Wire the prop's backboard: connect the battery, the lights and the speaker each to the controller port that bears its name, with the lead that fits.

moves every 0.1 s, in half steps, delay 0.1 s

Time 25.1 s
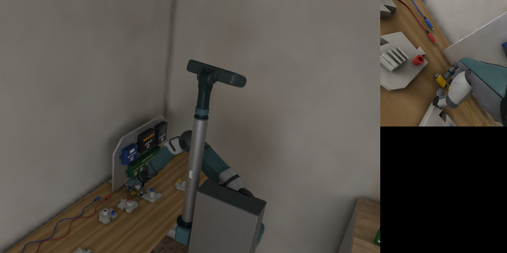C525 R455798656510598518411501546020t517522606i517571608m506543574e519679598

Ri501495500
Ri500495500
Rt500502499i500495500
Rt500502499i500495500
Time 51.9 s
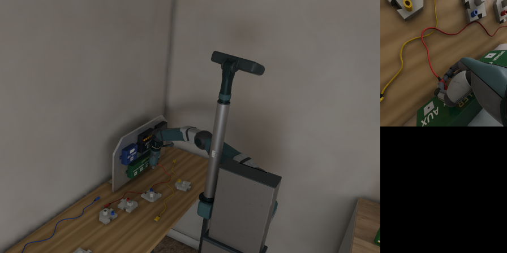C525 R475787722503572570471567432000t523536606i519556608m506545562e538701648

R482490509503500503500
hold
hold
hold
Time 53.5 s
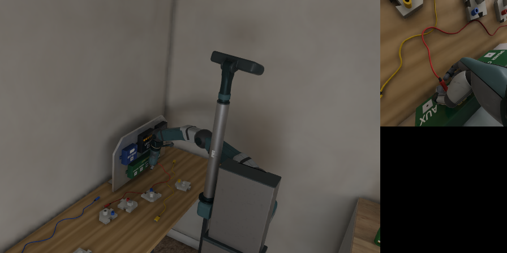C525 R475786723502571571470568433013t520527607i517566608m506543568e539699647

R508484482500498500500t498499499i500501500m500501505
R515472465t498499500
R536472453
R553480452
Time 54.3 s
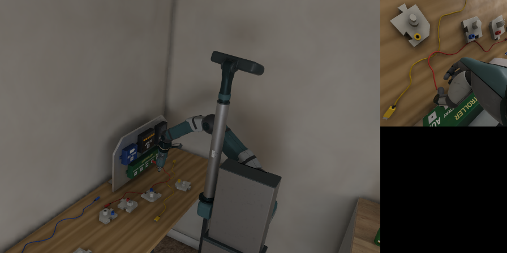C525 R488780710501570571470568433014t517527607i517567608m506544574e545675641

hold
hold
R500500500501512504500t499496500i499504500
R498498499501524511500
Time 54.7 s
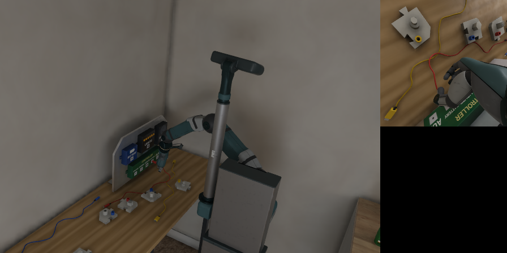C525 R488780710502570571469568433014t517526607i517567608m506544574e545674641

R498498499503536518500
R498498499503544524500
R498498499502550528500
R497496501501552530500
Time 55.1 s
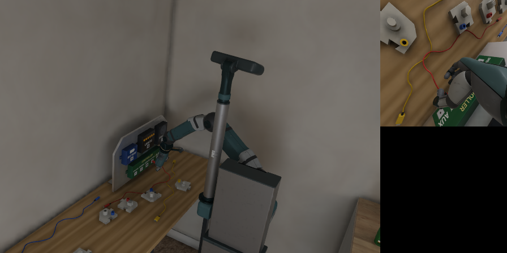C525 R488780710512570570443563447020t516523607i517571608m506544574e546672640

R497496501500552532500
R497496501498550533500
R500496500495550534500
R499496502495550536500
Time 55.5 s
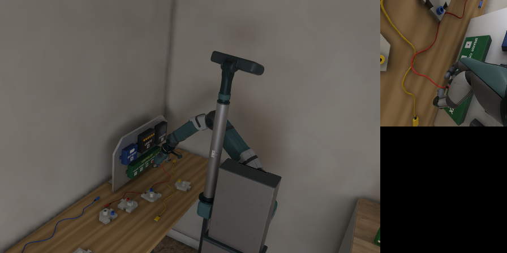C525 R488779710520575563414545474020t516523607i517571608m506544574e548669639

R499496502494548538500
R500496500494546538500
R502496501492542537500
R501496503493538535500
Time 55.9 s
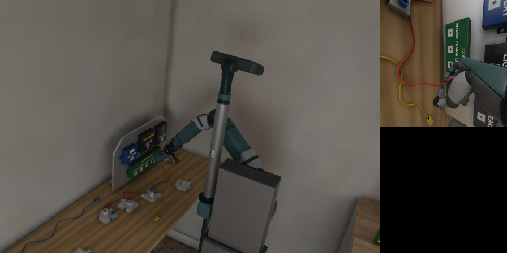C525 R488779710519583552402518506020t516523607i517571608m506544574e550666639

R501498503495530530500
R502498501495520522500
R502498501497510510500
hold
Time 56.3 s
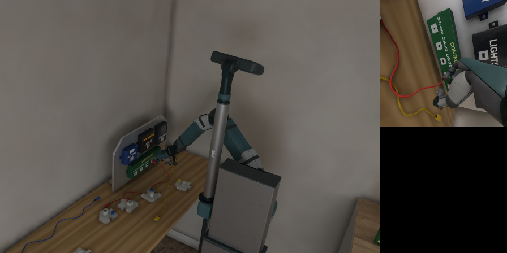C525 R488778710512588545403500525020t516523607i517571608m506544574e551665639

R500500500500500500500
hold
B501500500
B508500500
B522500500
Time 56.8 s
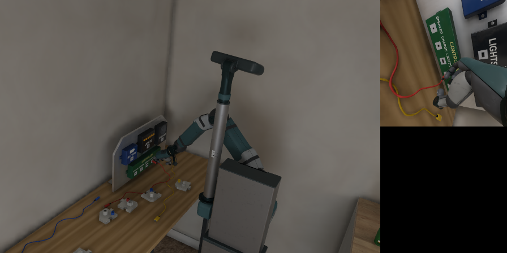C525 R488778710512588545403500525020t516523607i517571608m506544574e552665639

B538500500
B550500500
B556500500
B557500500
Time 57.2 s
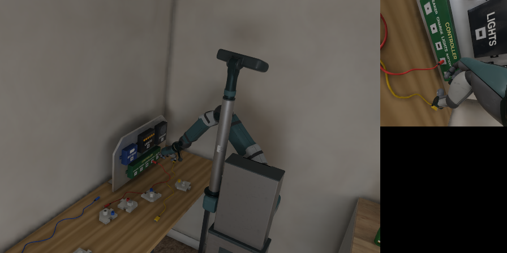C525 R496778725512588545403500525020t516523607i517571608m506544574e558665651

B554500500
B545500500
B532500500
B516500500
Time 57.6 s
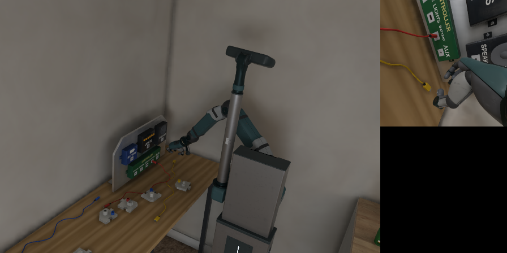C525 R507779744512589545403500525020t516523607i517571608m506544574e569665671

hold
hold
hold
hold
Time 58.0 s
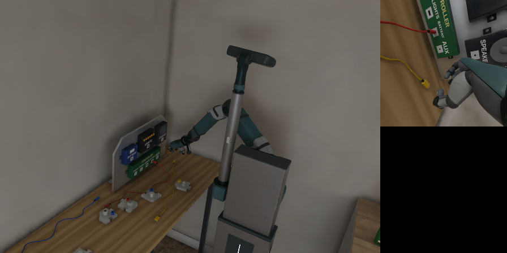C525 R507778746512588545403500525020t516523607i517571608m506544574e571665675

hold
hold
R498520508
R493542517
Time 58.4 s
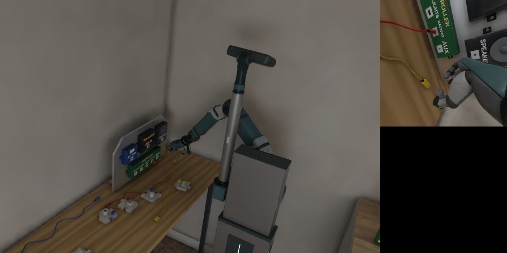C525 R507779746512588545403500525020t516523607i517571608m506544574e571665675

R491560522500502500500
R490566524
R493564517
R495554509
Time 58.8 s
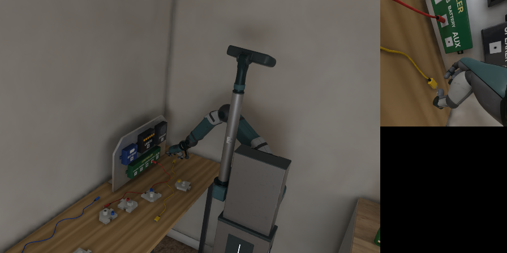C525 R505792751513588545404501526020t516523607i517571608m506544574e567675680

R499540502
R500526500
R500512500
hold
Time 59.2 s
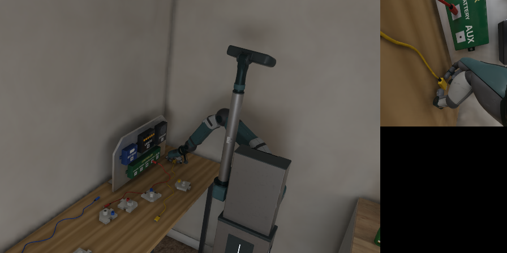C525 R505799751513588545404500526020t516523607i517571608m506544574e565682683

hold
Rt501505500i501495500
hold
R503502499500500500500i501495500
Ri500495500
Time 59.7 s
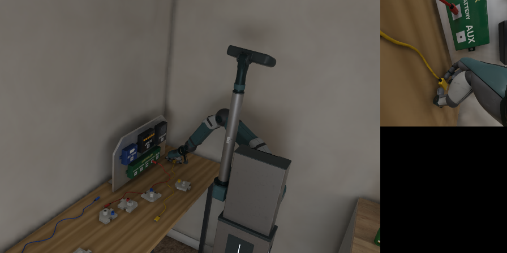C525 R505799751512588545404500526015t517526607i517568607m506544574e565682683

Rt500501500
Rt500502500i500495501
Rt501503500i501495501
Rt501504500
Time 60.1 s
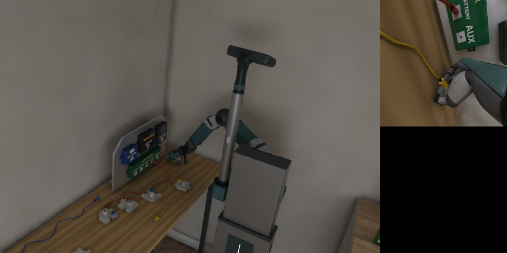C525 R505799751512588545404500526010t517528607i518563608m507544574e565682683

Rt500504500i500495500
Rt500508496i501491495m500500499
Rt502517490i504483489m500500497
Rt503524485i506477482
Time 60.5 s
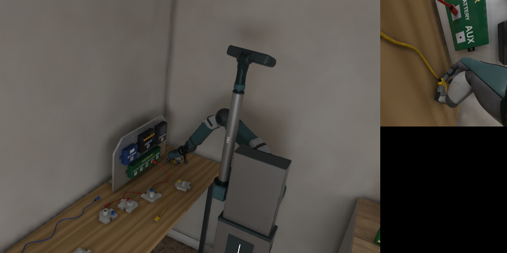C525 R505799751512588545404500526006t518531607i518560608m507544574e565682683

R502498501m500500497
R502476501t502525484i506475482m500500497
R500452500t502524485i506476483m500500497
R500440500t501520488i505479486m500500497
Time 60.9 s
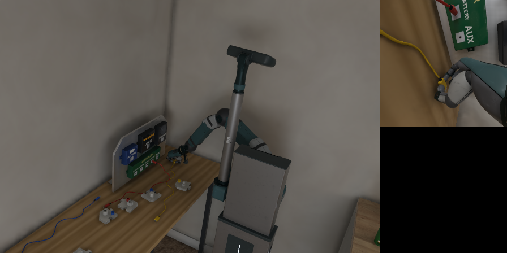C525 R505797751512588545404500526005t519532607i518560608m507544570e565681682

R501446498t500516491i504482489m500500497
R502468501t499511494i503486492m500500497
Rm500500497
R499498502m500500497
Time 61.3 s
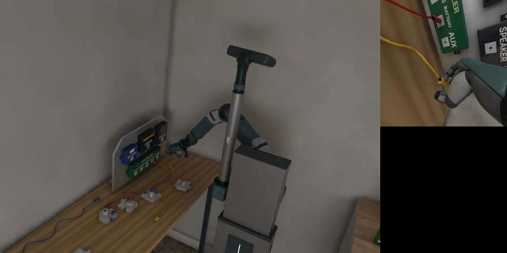C525 R505787751512588545404500526005t519532607i518560609m507544566e568674679

hold
hold
hold
hold
R521500488
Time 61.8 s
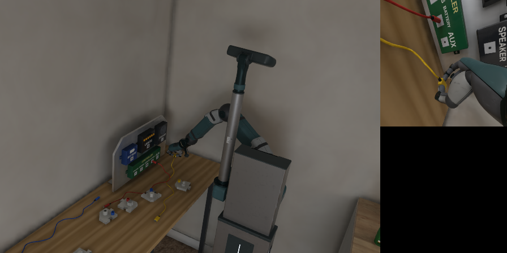C525 R505787751512588545404500526005t518532607i520560609m507544563e568674679

R542502476500502500500
R560504463500504500500
R573508456500506500500
R581508451498506499500
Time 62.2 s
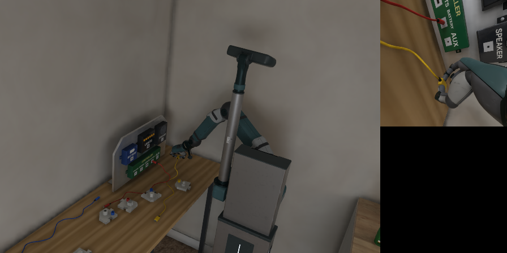C525 R512787747513588545404500528005t518532607i520560609m507544563e570669678

R583510451498506499500t501512494i501485490m500501500
R577516456500506500500t502515492i502483488
R567526463500506500500i500483489
R542536476498504499500t501512494i499486491
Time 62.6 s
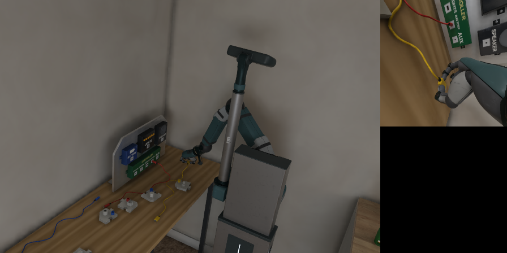C525 R529790736514588545405499532005t518532607i522560609m507545563e575663677

R518540491t501511494
R507536498
R502524501i503486492
R502512501
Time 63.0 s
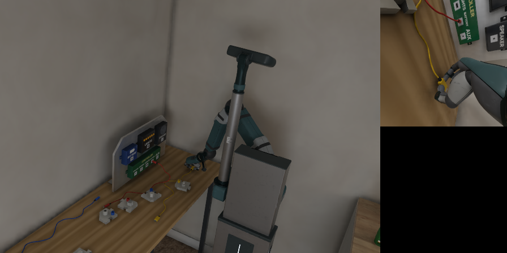C525 R535798733515589544406500534006t519532607i518560609m507545563e574667679

hold
Rt502515492i495485490
Rt504518490i494484489
R502506501t505520488i496482488
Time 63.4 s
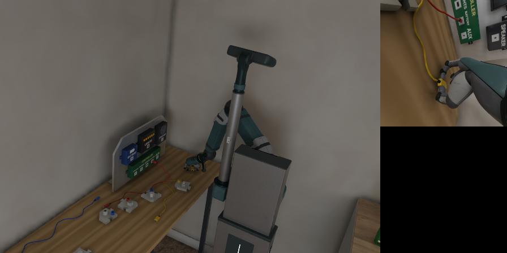C525 R535798733515589544406499534005t516531608i526558607m507545563e574667680

Rt504517491i499482488
Rt500506497i501493496
Rt498499500i503500500
Rt498496500i503502500
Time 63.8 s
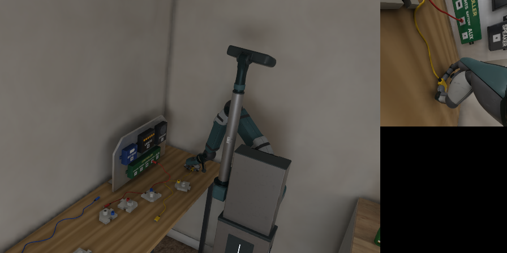C525 R535799733515589544406500534006t518532608i520560608m507545563e574668680

Rt499494500i503504500
Rt499489500i500513500m500499505
Rt500492500i497515500m500499506
Rt501497499i494514500m500500506
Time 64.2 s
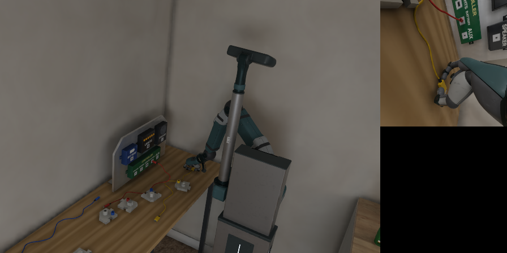C525 R535799733515589544406500534014t516525608i523563607m507545564e574668680

R501498503t501501499i494509500m500500506
R502480501i494504500m500500505
R500460500i498497501
R500452500i500494501m500500502
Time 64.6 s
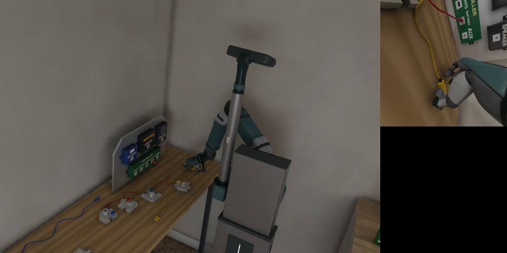C525 R535798733516589544406500534024t517522607i516578607m507544572e575667679

R500458500
R500474500
hold
hold
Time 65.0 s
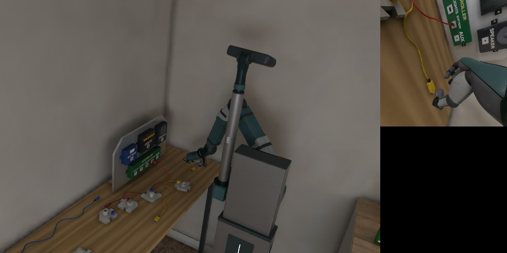C525 R535789733515589544406500533021t517522607i517572608m507544574e577660675

hold
R501500503492510504500
R501500504483520507500
R501498504477524507500
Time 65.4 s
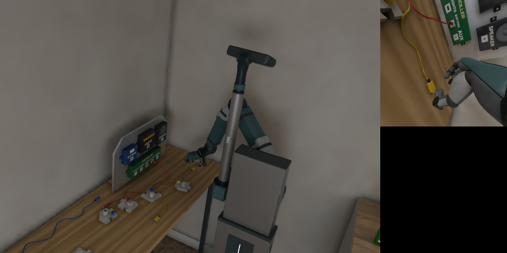C525 R535789733516591539407500538021t517522607i517572608m507544574e578660676

R501498504477526507500
R499500502476528509500
R499502502477528507500
R501500504477528507500
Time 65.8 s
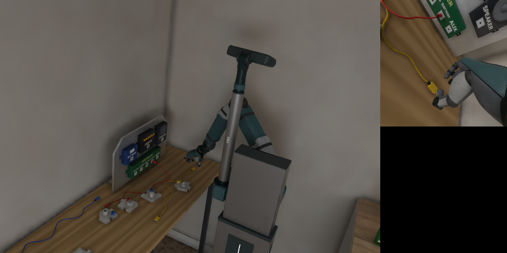C525 R535790733516597520417502555021t517522607i517572608m507544574e579660676

R501500504479528508500
R501500504479528506500
R501502503479530506500
R501500503479530506500
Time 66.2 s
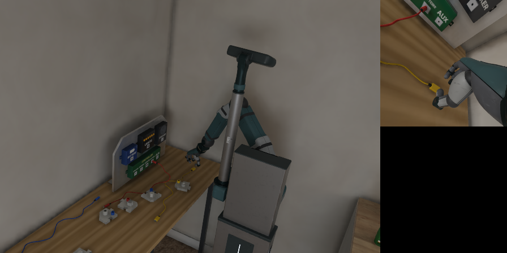C525 R535790733513599501429509570021t517522607i517572608m507544574e579660677

R503502503480530504500
R503502505480530504500
R501502503480530504500
R501502503480532504500
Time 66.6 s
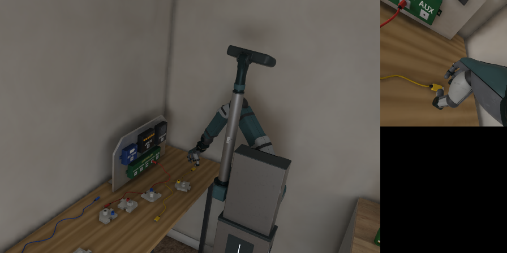C525 R535790733507598483447518583021t517522607i517572608m507544574e579662678

R501502503482532503500
R503502503482532503500
R503500503483532501500
R503502503483532501500
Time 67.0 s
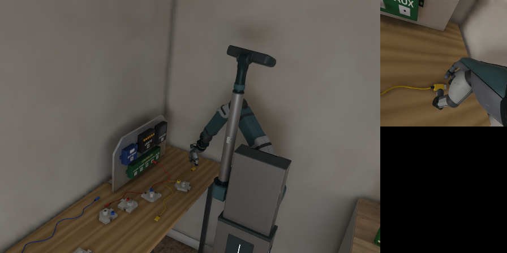C525 R535791733499595469467529590021t517522607i517572608m507544574e579663680

R502502501483532501500
R502502501484532499500
R503502503484532499500
R504502501484534499500
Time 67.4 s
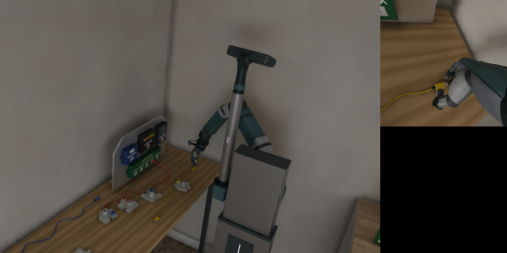C525 R535791733491590458489541591021t517522607i517572608m507544574e579665681

R502502501486534498500
R502502501486532498500
R502502501486532498500
R502502501485534495500
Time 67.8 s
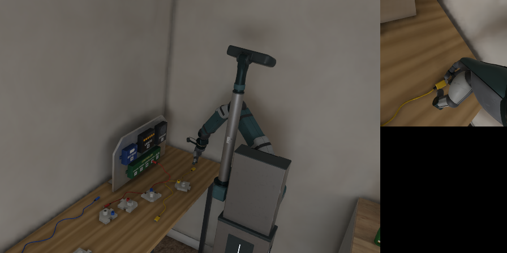C525 R535791733480585452511551585021t517522607i517572608m507544574e579667683

R502502501485534495500
R503504499487534494500
R503502499487534494500
R503502499487534494500
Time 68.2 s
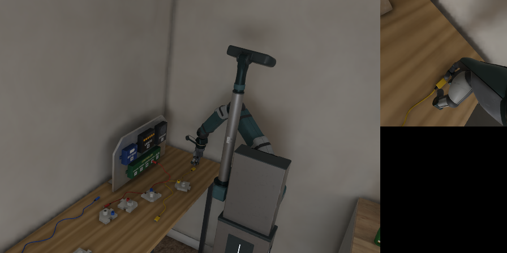C525 R535792733471581449534558574021t517522607i517572608m507544574e578669684

R503502499488532492500
R503502499488532492500
R501502498490534491500
R501502498490534491500
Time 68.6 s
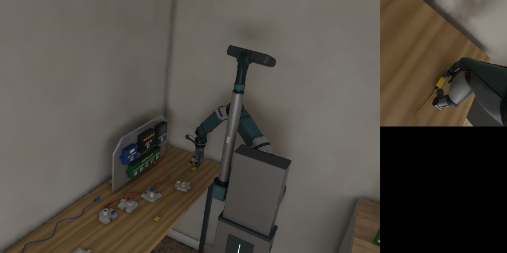C525 R535792732463579451554561557021t517522607i517572608m507544574e577672686

R501502498489534488500
R501500498489532488500
R501500498492532487500
R501502498492534487500
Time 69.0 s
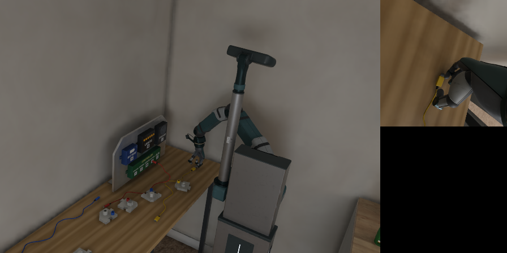C525 R535792732458579455571559537021t517522607i517572608m507544574e576675687

R501502498492534485500
R501500498492532485500
R501500498494532486500
R499500497495532484500
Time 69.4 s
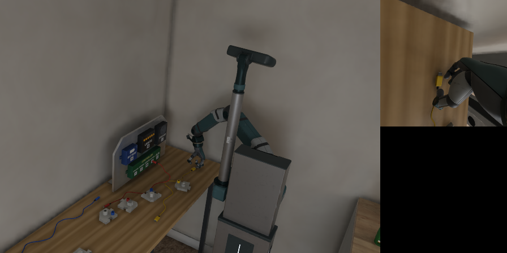C525 R535793732456581461584552515021t517522607i517572608m507544574e575678688

R499502497493532481500
R499502497493530481500
R501500498495530482500
R501500496496530480500
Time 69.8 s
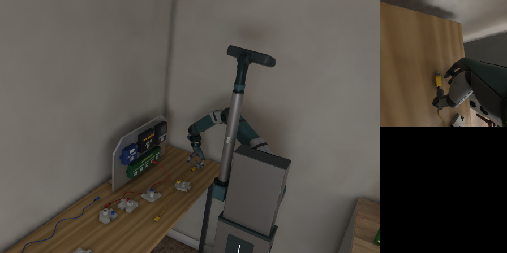C525 R535793732459585468591541492021t517522607i517572608m507544574e572683689

R499500497498530480500
R496502499499530479500
R498500499499528479500
R499500497497528476500
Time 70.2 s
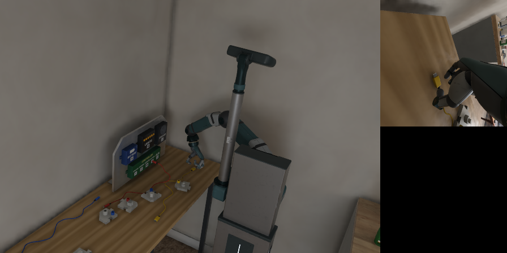C525 R534793732466591475592526471021t517522607i517572608m507544574e570688690

R499500497499528477500
R499502497499528477500
R498504499502526475500
R496512499501524477500
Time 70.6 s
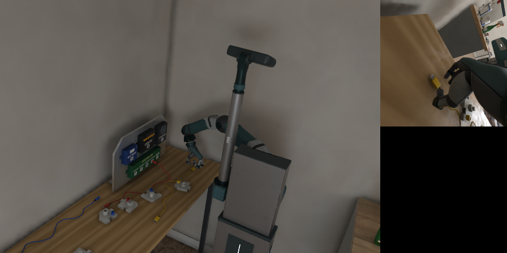C525 R535794731478596480587510452021t517522607i517572608m507544574e568696691

R496520499500520479500
R501526498500512485500
R502526501
R502516501
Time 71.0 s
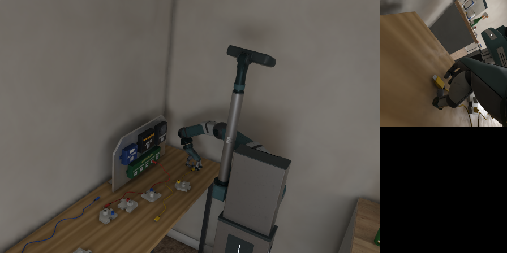C525 R534798731488598483581499441021t517522607i517572608m507544574e565707691

hold
hold
Rt500502500i501495500
hold
R500500500500500500500t501503500i501494500
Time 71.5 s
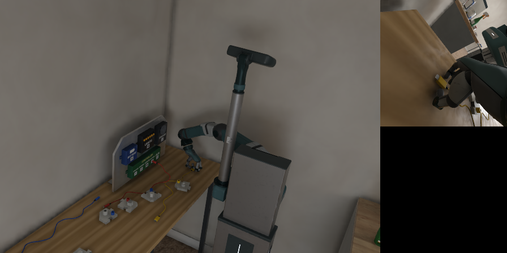C525 R535800731488598483581499441020t517522607i517571608m507544574e565709692

Rt501503500i501495500
Rt500503500i500495500
Rt500503500i500495500
Rt500503500i500495500
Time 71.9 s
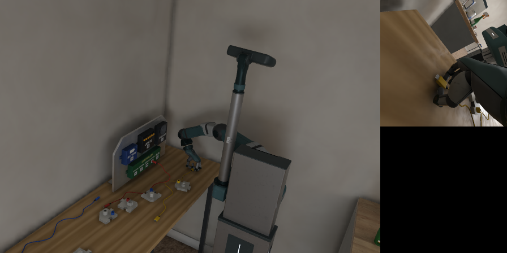C525 R534800731488598483581499441012t517526607i518564608m507544574e565709692

Rt501504500i501495500
Rt501504500i501494500
Rt500504498i501495497
Rt501513493i503487491m500500497
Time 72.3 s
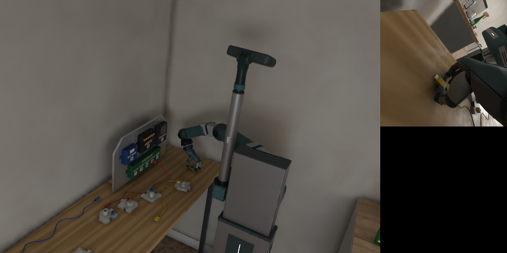C525 R534799731488598483581499441007t518529607i518559609m507544574e565709692

R500500500t502522486i504480484
Rt503524485i504477482m500500497
Rt503525484i503475481m500500497
Rm500500497
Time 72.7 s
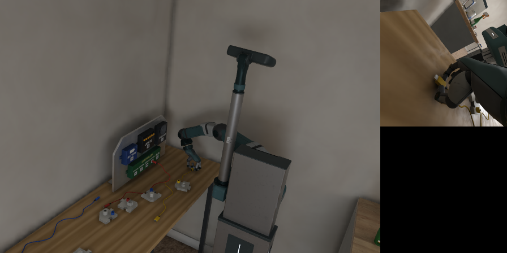C525 R534799731488598483581499441005t518531607i520559609m507544571e565709692

Rm500500497
Rm500500497
hold
R500488500m500500497
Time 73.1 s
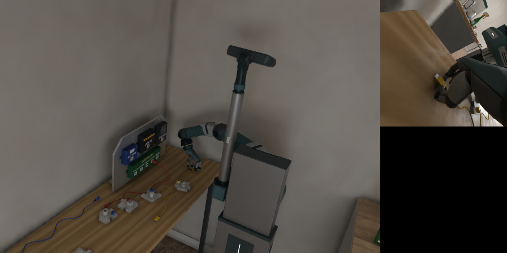C525 R534799731488598483581500441005t519531608i518559609m507544567e565708692

R500462500
R500444500t501525482m500500497
R501440498
R500456500
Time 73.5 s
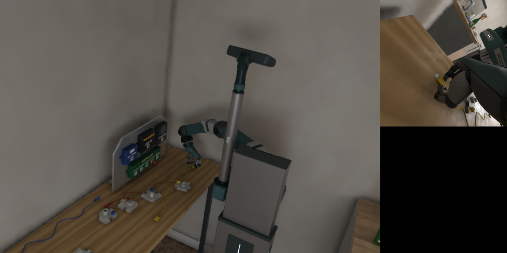C525 R534793731488598483581500441005t520531608i518559609m507544564e566703691

R500480500
hold
hold
hold
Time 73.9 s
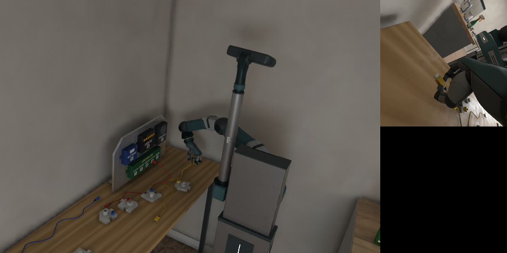C525 R534787731488598483581499441005t520532608i518559609m507544563e566699690

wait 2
R500490500503492511500
R499480497507482523500
R499470496510472533500
R497466495511464537500
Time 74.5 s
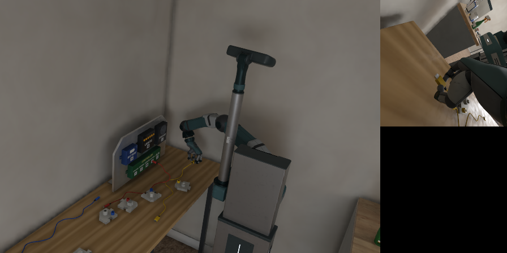C525 R534785731481597484584508447005t520532608i518559609m507544563e567692689

R495462496515460538500
R495462496517458537500
R496462494518456535500
R495464496521456532500
